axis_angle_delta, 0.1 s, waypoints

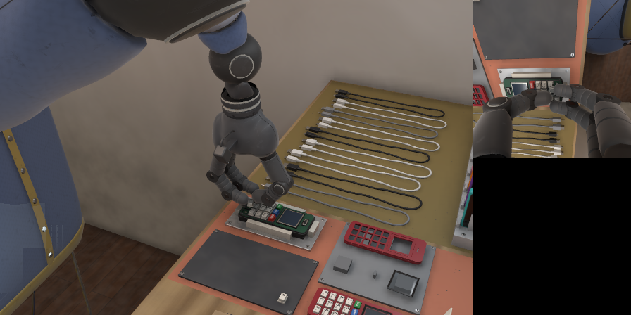R 463 248 36, 10 9 -99, -98 17 -8, 0, tips 0 -12 159, 15 11 161, -15 7 159. Camera 709 -463 573, -31 80 -52, 93 37 1

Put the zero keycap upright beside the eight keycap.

position: -0.4 1.2 -0.4; rotation: 0.12 -0.08 -0.99 6.0; gripper: 0.0; thumb: 0.0 0.2 -0.1; index: 0.0 -0.4 -0.2; middle: 0.0 0.0 0.0
